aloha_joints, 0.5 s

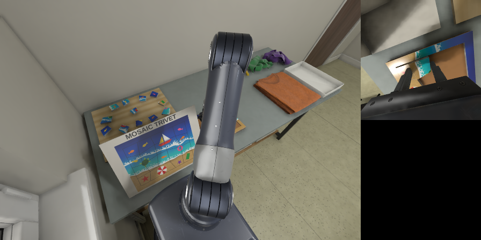R joints 39 52 101 0 26 -126, 366 -246 836, 0 0 -100, 100 -5 0, 50. Torso joints 572. Base. Head -29 53. Camera 6 116 1590, 53 -29 -80, -48 -88 0
[0.676, 0.911, 1.769, -0.006, 0.458, -2.194, 0.46, 0.572, 0.000, 0.000, 0.000, -0.504, 0.921]

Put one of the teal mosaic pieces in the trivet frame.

[0.674, 0.910, 1.772, -0.007, 0.459, -2.192, 0.59, 0.572, 0.000, 0.000, 0.000, -0.503, 0.920]
